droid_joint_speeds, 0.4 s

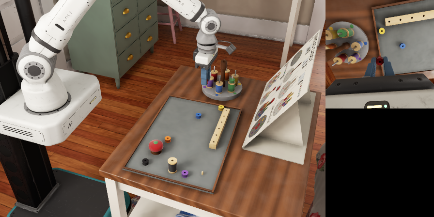R joints -29 36 94 0 50 32, 562 277 891, 0 -1 -100, -6 -100 1, 19. Torso joints 451. Base. Camera 841 -811 1595, -31 74 -60, 93 36 -3

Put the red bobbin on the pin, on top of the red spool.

[-0.32, 0.22, -0.56, 0.00, 0.34, 0.32, 0.88, 0.000, 0.000, 0.000, 0.000]
